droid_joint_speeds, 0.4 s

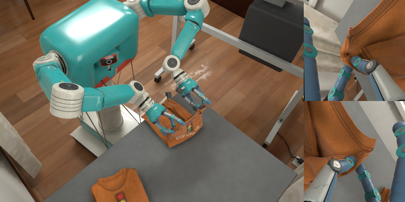R joints 117 47 -112 120 -148 67 26, 569 -115 925, 88 7 -46, 10 -99 5, 0, tips 0 -5 124, 75 0 122, 0 9 126, -75 0 122. L joints 110 39 -100 107 -146 65 9, 599 41 933, 87 -15 -46, -23 -97 -12, 0, tips 0 3 124, 83 0 119, 0 -9 126, -75 0 122. Torso joints 313. Base. Camera 835 -577 1841, -37 46 -81, 78 63 0

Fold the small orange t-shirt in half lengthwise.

[-0.07, -0.04, 0.01, 0.25, -0.16, 0.25, 0.15, 1.00, 0.000, 0.000, 0.000, 0.000, 0.000, 0.000, 0.000, 0.000, 0.000, 0.000, 0.000, 0.000, -0.05, 0.05, -0.01, 0.31, -0.12, 0.22, 0.16, 1.00, 0.000, 0.000, 0.000, 0.000, 0.000, 0.000, 0.000, 0.000, 0.000, 0.000, 0.000, 0.000, 0.000, 0.000, 0.000, 0.000]
